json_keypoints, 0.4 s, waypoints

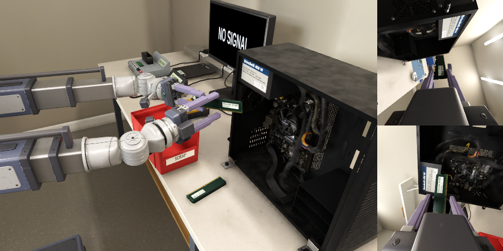R 729 -225 275, 97 21 11, 13 -4 -99, 50. L 714 -174 270, 35 -93 9, -13 5 99, 32. Camera 396 -778 622, 36 77 -53, 90 -43 -1
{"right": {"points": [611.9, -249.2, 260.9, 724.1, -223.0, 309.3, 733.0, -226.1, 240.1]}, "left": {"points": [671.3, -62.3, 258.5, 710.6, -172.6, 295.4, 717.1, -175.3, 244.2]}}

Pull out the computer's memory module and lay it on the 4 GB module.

{"right": {"points": [616.0, -246.9, 260.0, 730.5, -221.5, 289.3, 734.5, -222.9, 259.8]}, "left": {"points": [671.2, -62.4, 258.0, 712.5, -173.5, 279.6, 715.0, -174.6, 259.8]}}
